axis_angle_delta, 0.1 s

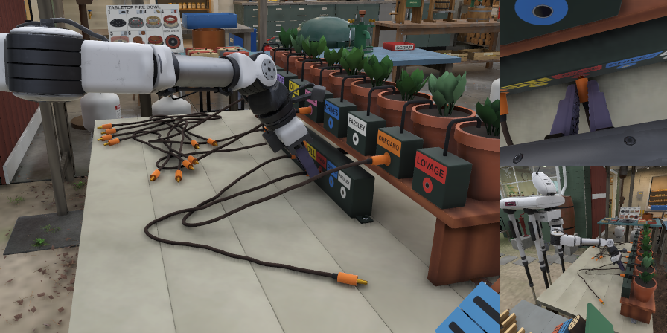R 886 -118 44, 51 0 -86, 0 -100 0, 12. Base. Camera 546 -943 388, 24 90 -36, 97 -26 0

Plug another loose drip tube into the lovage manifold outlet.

position: 1.3 -0.1 0.1; rotation: -0.03 -1.00 0.01 1.6; gripper: 0.0
